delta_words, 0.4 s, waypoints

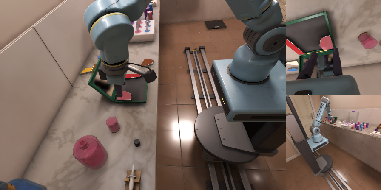R -107 318 310, -12 99 -1, -8 -2 -100, 43. Base. Camera 1261, -9 74 67, 99 12 0

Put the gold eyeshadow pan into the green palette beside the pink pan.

R left 29 up 71 away 33 ccw 2 close 8 B500500500
